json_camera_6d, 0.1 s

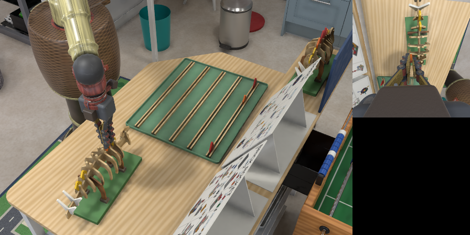R -219 69 1254, 4 70 71, -90 -29 34, 5. Base. Camera 1171, -3 -71 -71
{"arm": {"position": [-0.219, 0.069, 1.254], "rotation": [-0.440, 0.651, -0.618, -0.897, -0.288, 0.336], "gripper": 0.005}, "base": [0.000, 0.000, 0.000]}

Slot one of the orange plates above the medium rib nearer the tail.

{"arm": {"position": [-0.258, 0.089, 1.235], "rotation": [-0.434, 0.654, -0.620, -0.900, -0.284, 0.331], "gripper": 0.000}, "base": [0.000, 0.000, 0.000]}
